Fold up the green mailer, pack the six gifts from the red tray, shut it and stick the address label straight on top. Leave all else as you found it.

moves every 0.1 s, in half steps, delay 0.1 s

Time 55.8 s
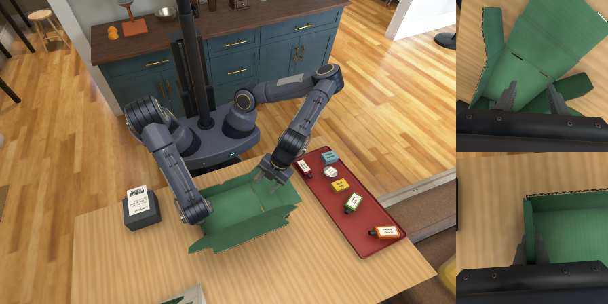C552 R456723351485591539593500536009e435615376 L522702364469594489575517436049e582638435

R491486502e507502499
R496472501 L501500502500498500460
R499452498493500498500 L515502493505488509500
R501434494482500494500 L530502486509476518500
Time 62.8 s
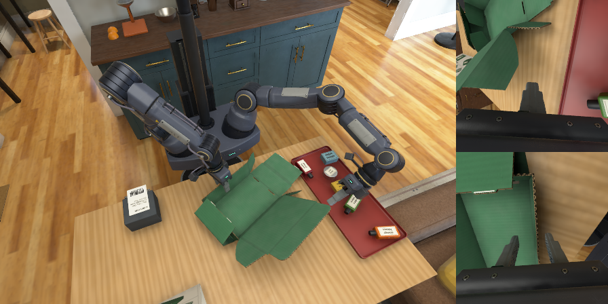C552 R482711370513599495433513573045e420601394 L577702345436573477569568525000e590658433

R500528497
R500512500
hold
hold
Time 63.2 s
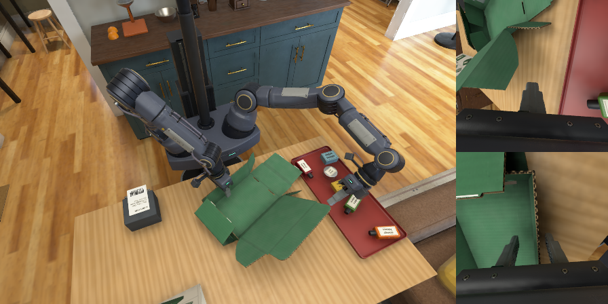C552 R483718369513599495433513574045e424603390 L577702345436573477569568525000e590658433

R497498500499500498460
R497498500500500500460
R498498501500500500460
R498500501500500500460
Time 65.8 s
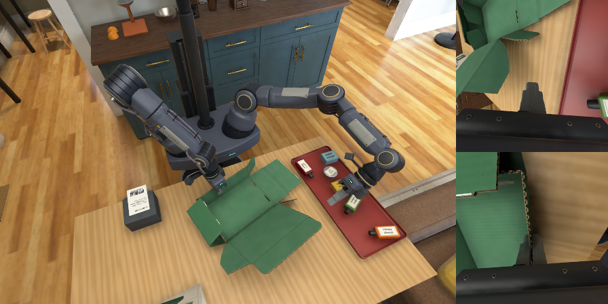C552 R477718369513599492446514583002e421601393 L577702345436573477569568525000e590658433

R483500504500526500500
R491500505500520500540
R497500502500512500540
R498500501500504500540
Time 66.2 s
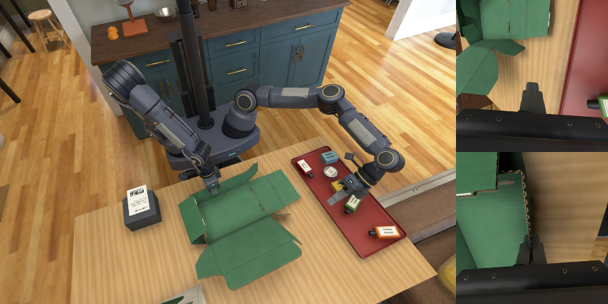C552 R473718369511599490461514591002e421600396 L577702345436573477569568525000e590658433

R498500501500500500540
R500500503502500499540
R498498501502500499540
R498498501500500500540
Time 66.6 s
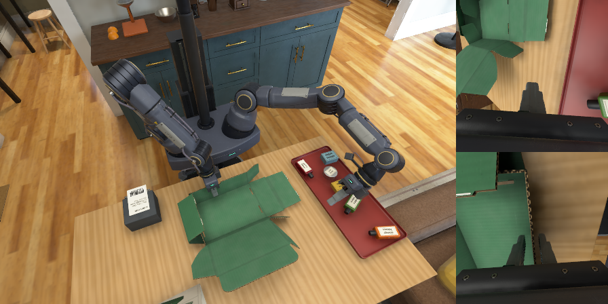C552 R473718370511599490465513593030e421600396 L577702345436573477569568525000e590658433

R498498501499500498540
R498500501500500500540
R498500501500500500537
R498500501
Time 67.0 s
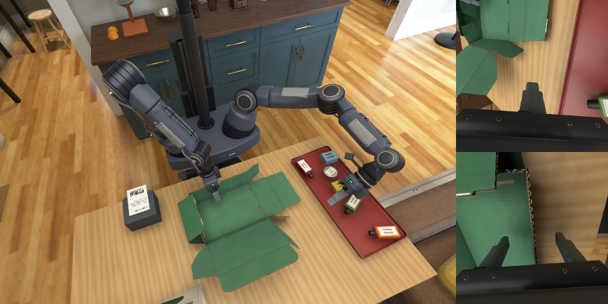C552 R473718370511599490465513593087e421600396 L577702345436573477569568525000e590658433

hold
hold
hold
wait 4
R496474501502498499500 L477492513494510492540
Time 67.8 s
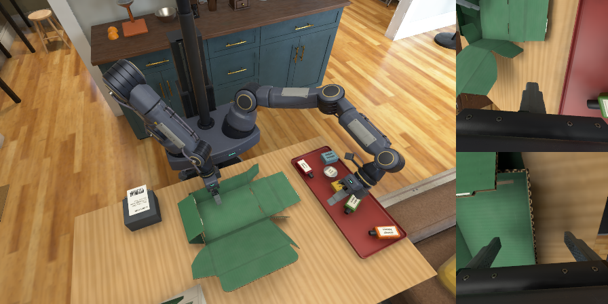C552 R473718370511599490465513593110e421600396 L577702345436573477569568525000e590658433

R493448501504498499500 L453484525488522484540
R490422500507498499500 L430476538480536478540
R488410494510500500460 L418476545476544473540
R478416479516510495460 L411472548473548470540e497454541
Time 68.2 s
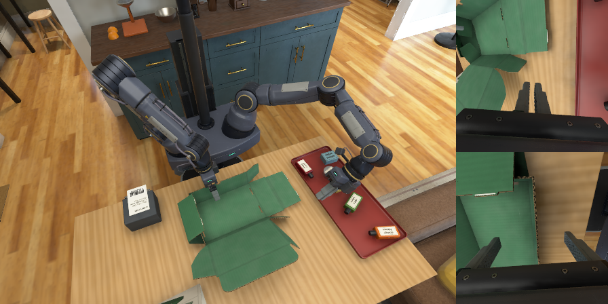C552 R472706369512599494464510593110e413598401 L566699351441579481580560503014e590652438

R466438463520522489460 L411472548473548470540e493456536
R452464443524536486460 L414478543476546473540e490460526
R443480428529546482460 L413484539479544473540e487464513
R438486419531552478460 L410494531483544475540
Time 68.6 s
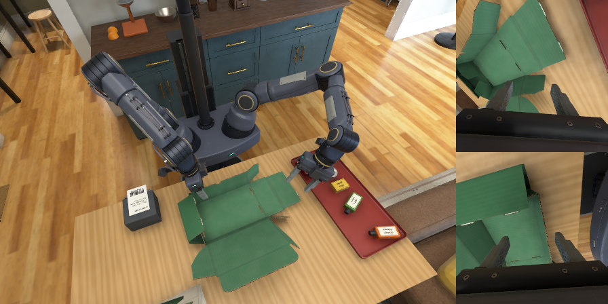C552 R464694360520598507484497599071e404598405 L547694360454587484585539465072e589642446

R441488419529552479460 L409506524488542479530
R441488417532554479460 L407514521492542481500
R447492417532552479460 L410518515492540481500
R459500413534552478469 L413520513492540481500e475496443
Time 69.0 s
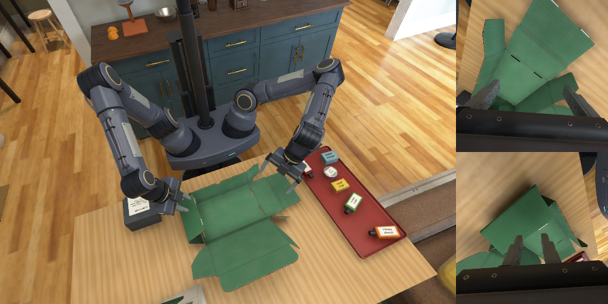C552 R451692342540590517520473594024e402601397 L528695365464593489574521437109e585637442

R472508407538556477500 L412520514494540479500e470498437
R485516402543556476500 L410520513495540481500
R493520401546554474500 L410520513493540482500
R502524406541548475500 L418522512493536482500
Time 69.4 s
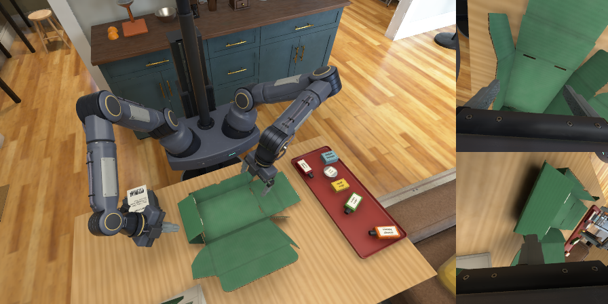C552 R446694321562575521546443568000e402611380 L509700367476597494554508416109e578635429

R510526410540544476500 L425530511493534482500
R533528423534532478500 L451558509496522488500e471522444
R554532436525520480500 L481584505498510497500e493540459
R566530455518512483500 L498590504e505544471
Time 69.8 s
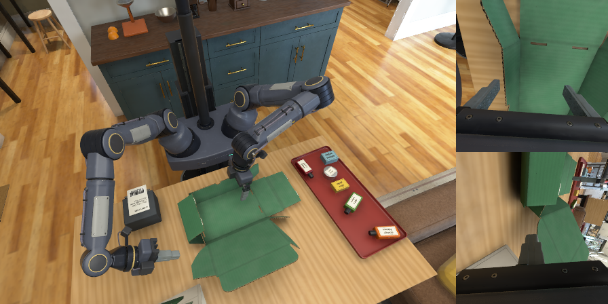C552 R450700303579557520549420535000e402629363 L495710369485599494536500407109e569636416

R564528472511506488500 L501578504e503536478
R562528491505504493500 L501560504e502530483
R556526509 L501538502500500500492e503526488
R548518518 L501520502e501514492
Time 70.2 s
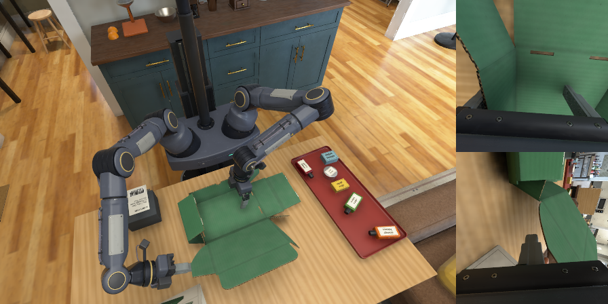C552 R463707297584549521544414526000e407641355 L495726369484599493536499407109e569644411

R533510519500500500500 L503514500503500500487
R517494522 L504514499
R500478526 L503512498504498502484
R490470529 L503514500
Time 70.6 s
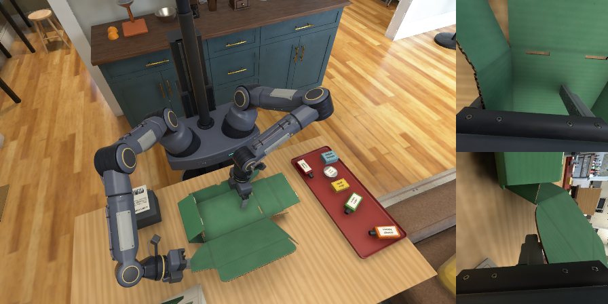C552 R469708302584549521544414526000e409639356 L496726368485599492536498407093e569644410

R486470534e493462523 L501514502504500502495
R484474538e493462526 L503512500
R484478538 L503512500
R484480541 L503512498
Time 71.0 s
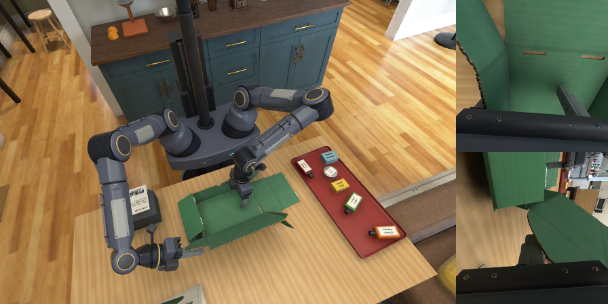C552 R466702309585549521544414526000e407631361 L496726367485599491536497407087e569644410

R486484540
R488490533 L505514496
R492494525
R496496514
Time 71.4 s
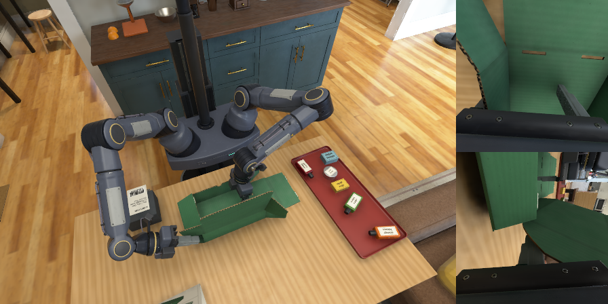C552 R463700316585549521544414526000e404625366 L496726367485599492536497407086e569644410

hold
hold
R502500496
R504502486
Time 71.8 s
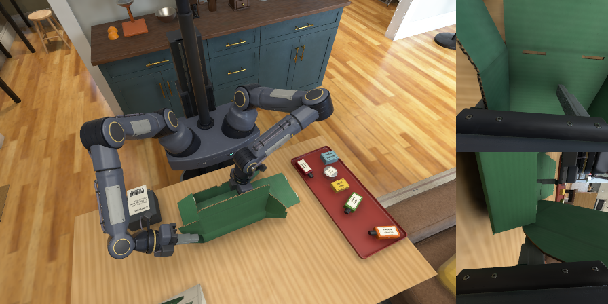C552 R463700317584549521544414526000e403624367 L496726367485599492536497407087e569644410

R507506479
R508508475
R511508478
R511508481
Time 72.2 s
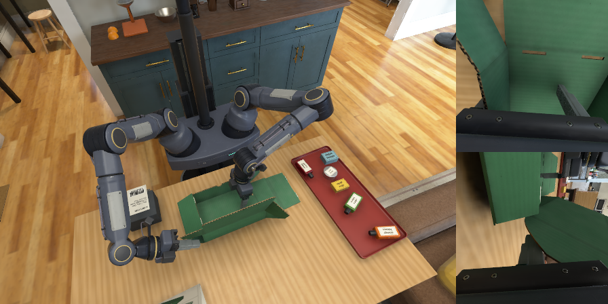C552 R464701313584549521544414526000e405627364 L496726367485599492536497407087e569644410

R509508483
R509508483
R509510483
R508510484
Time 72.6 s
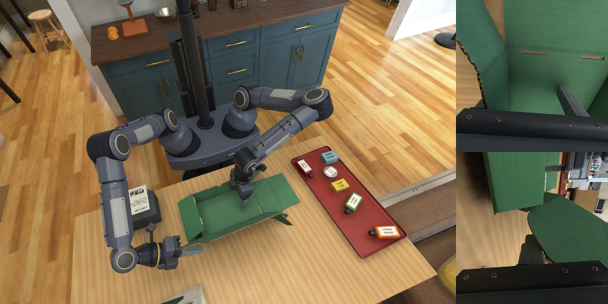C552 R466703309584549521544414526000e406631361 L496726367485599492536497407087e569644410

R500506484
R488498484
R463482483
R442470485501500502540
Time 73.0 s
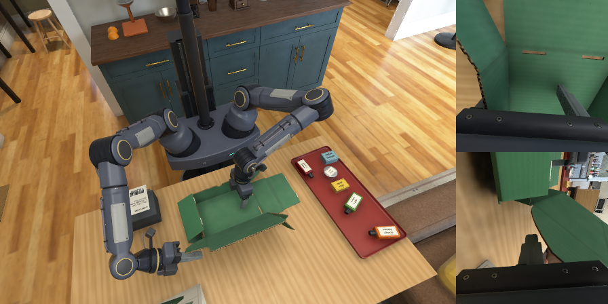C552 R465704305584549521544414526000e407634359 L496726367485598491536497407087e569644410

R427470505501498507540
R425480531501496514540
R427490559503496523540
R429502577504494530540
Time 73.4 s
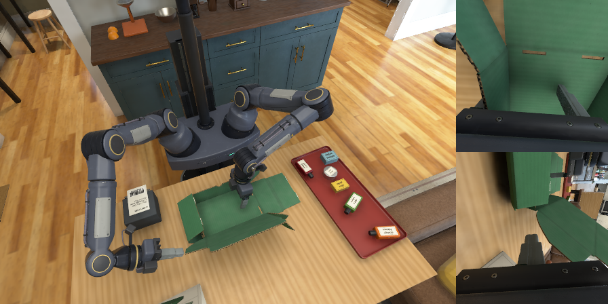C552 R449699308580555523550417526006e402630362 L496726366485599491536497407087e569644410

R447512588502494529540e501438553
R469522589502496522540e504446550
R491532592500498516533
R504538589497498512500
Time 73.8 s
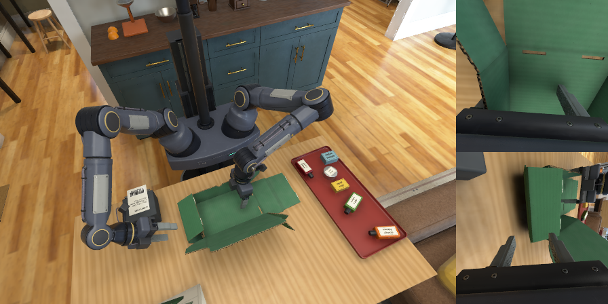C552 R440701324569568525562426526057e401618373 L496726366485598491536497407087e569644410

R510532577497498510500
R508524555498500507500
R504512530
R502504512
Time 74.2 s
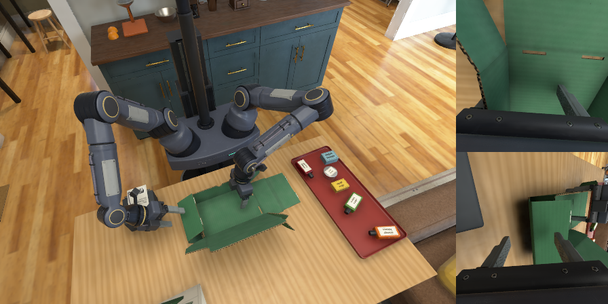C552 R441709340564573524568432528075e401611381 L496726366485598491536497407087e569644410

hold
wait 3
R503498500
hold
hold
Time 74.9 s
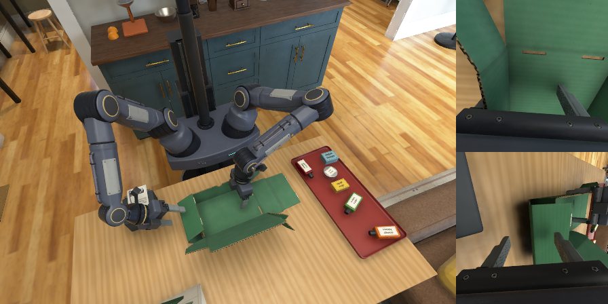C552 R441709341564573524568432528075e401611382 L496726366485598491536497407087e569644410

hold
R511502507
R524504514501500502493
R535504521501502502500
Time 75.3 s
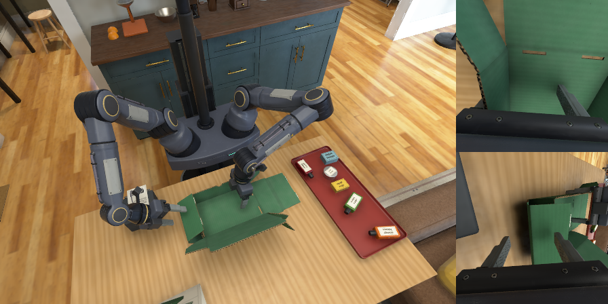C552 R443709342564573525568432528075e401611382 L496726366485598491536497407087e569644410

R540502524501502502478
R541496529500502503500
R540490527498502504486
R536484525498500507500
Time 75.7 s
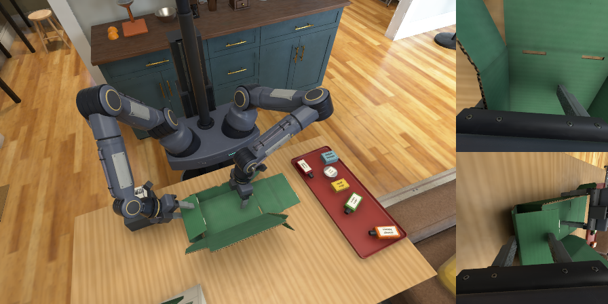C552 R451709347563574524569433526051e403609384 L496726366485598491536497407087e569644410

R529484523496500511500
R523496520493500521500
R517510512488500530500
R512520506486500534500
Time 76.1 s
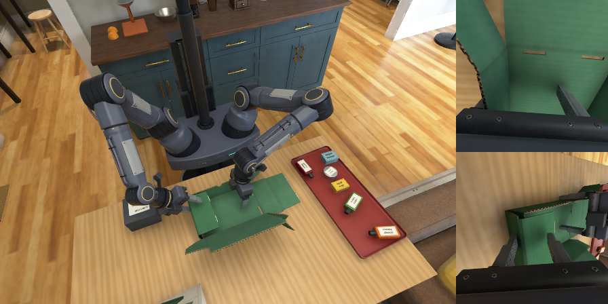C552 R457708351553582520577443529051e405604390 L496726366485598491536497407087e569644410

R507526502486500537495
R503530500491498540500
R501534502497496541487
R498534501508496539500
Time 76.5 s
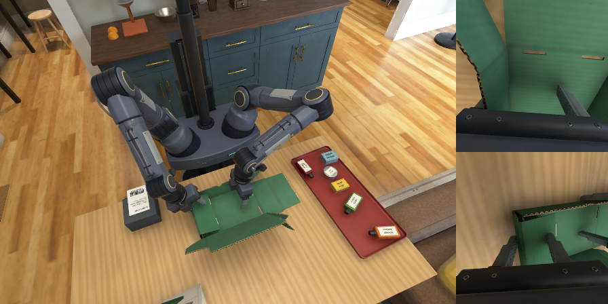C552 R458713351532594513588466533051e413602392 L496726366485598491536497407087e569644410

R496530498516496539478
R493526498520496535500
R497524500525496531500
R493526498528496532500
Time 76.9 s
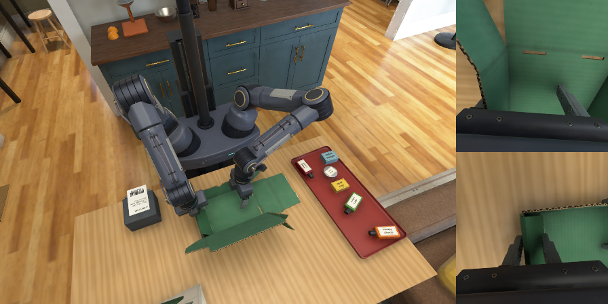C552 R457717351501597525593490534031e428605386 L496726366485598491536497407087e569644410

R490524497527496530490e566548458
R485518497521498519484e542536469
R483514495512498508490
R486512498507498505490
